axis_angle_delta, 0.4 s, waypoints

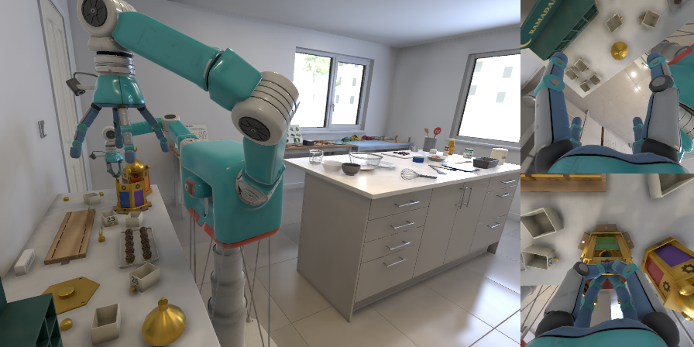R 329 -616 185, -2 -3 -100, -78 -62 4, 1, tips 0 -7 122, 7 0 123, 0 8 122, -8 0 122. L 378 317 483, 0 0 -100, 0 -100 0, 126, tips 0 73 123, 73 0 123, 0 -73 123, -73 0 123. Base. Camera 433 845 577, -54 -80 -27, -83 55 4

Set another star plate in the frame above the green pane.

right position: -0.1 -0.1 -1.0; rotation: 0.94 -0.33 -0.07 1.1; gripper: 0.0; thumb: 0.1 1.8 -1.3; index: -3.1 0.0 -2.5; middle: 0.2 -2.7 -2.1; ring: 2.8 0.0 -2.2
left position: 0.0 0.0 0.0
base: 0.0 0.0 0.0
